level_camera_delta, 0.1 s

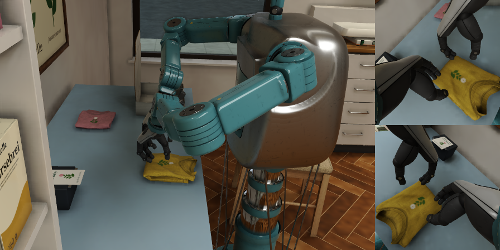R -59 625 1134, 35 93 -14, -91 29 -30, 43, tips 15 18 124, 21 76 125, 4 76 125. L -62 626 1037, 35 93 11, 89 -29 -35, 43, tips 15 -18 124, 21 -76 125, 4 -76 125. Base. Camera 710, 2 44 90, 100 -5 0

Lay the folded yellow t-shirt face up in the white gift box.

R482516500501504500501t500500500i500500500m500500500 L483516501499496500501t500500500i500500500m500500500
